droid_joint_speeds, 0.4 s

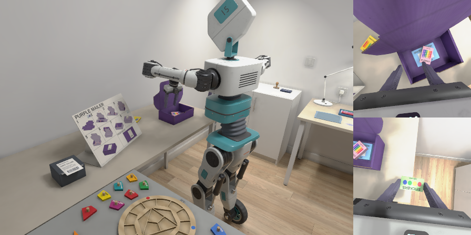R joints 100 75 -111 123 -107 65 -137, 438 -319 137, 30 5 -95, 16 -99 0, 79. L joints 95 27 -106 102 -102 70 -108, 494 80 132, 24 -5 -97, -11 -99 2, 69. Torso joints 392. Base. Camera -733 1110 734, 68 -61 -40, -65 -76 4

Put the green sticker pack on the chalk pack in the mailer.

[-0.10, -0.52, 0.09, -0.07, -0.07, 0.05, 0.47, 0.40, 0.04, 0.66, -0.04, 0.32, 0.03, 0.17, 0.62, 0.46, 0.000, 0.000, 0.000, 0.000]
